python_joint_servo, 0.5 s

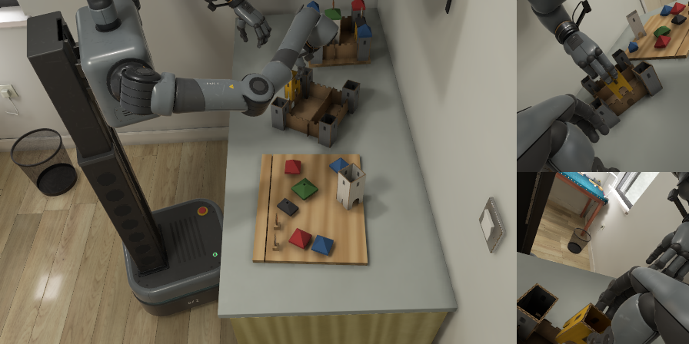R joints 68 21 -53 64 102 -91 -80, 564 35 164, -2 0 -100, -66 75 1, 27, tips 17 25 123, 25 69 124, 6 68 124, -14 43 56. L joints 37 96 -50 132 86 -36 1, 488 231 192, 1 0 -100, -67 74 0, 45, tips 17 -16 123, 26 -78 124, 6 -78 124, -15 -78 121. Torso joints 700. Base. Camera 155 -1202 1232, 13 63 -77, 95 -29 -8
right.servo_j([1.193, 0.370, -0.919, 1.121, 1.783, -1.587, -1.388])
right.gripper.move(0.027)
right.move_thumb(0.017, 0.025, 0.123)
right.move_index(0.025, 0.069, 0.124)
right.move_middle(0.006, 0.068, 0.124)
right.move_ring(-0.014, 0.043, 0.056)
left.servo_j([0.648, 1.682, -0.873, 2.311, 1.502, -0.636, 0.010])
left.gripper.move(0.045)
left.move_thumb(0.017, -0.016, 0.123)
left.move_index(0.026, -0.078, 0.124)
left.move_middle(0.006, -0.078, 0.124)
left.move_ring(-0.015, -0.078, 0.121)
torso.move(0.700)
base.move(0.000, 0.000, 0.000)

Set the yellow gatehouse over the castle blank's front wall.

right.servo_j([1.170, 0.361, -0.921, 1.114, 1.769, -1.570, -1.447])
right.gripper.move(0.012)
right.move_thumb(0.018, 0.034, 0.121)
right.move_index(0.026, 0.064, 0.123)
right.move_middle(0.006, 0.064, 0.123)
right.move_ring(-0.013, 0.043, 0.056)
left.gripper.move(0.046)
left.move_ring(-0.016, -0.079, 0.121)
